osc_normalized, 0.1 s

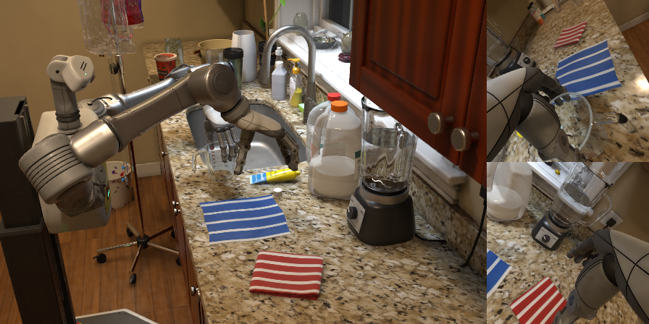R 506 -447 1186, 0 0 -100, 100 0 0, 104, tips 9 -10 133, 25 112 135, 7 113 135, -11 113 131. L 475 -12 1026, 0 0 -100, -36 93 0, 86, tips 10 2 134, 25 -99 136, 6 -101 135, -12 -98 131. Camera 235 -1498 1730, 19 88 -44, 97 -22 -3

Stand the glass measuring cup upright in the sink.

[0.000, 0.000, 0.000, 0.000, 0.000, 0.000, -1.00, 0.000, 0.000, 0.000, 0.000, 0.000, 0.000, 0.000, 0.000, 0.000, 0.000, 0.000, 0.000, -0.001, -0.002, 0.071, 0.000, 0.000, 0.000, -0.37, 0.000, 0.000, 0.000, 0.000, 0.000, 0.000, 0.000, 0.000, 0.000, 0.000, 0.000, 0.000]
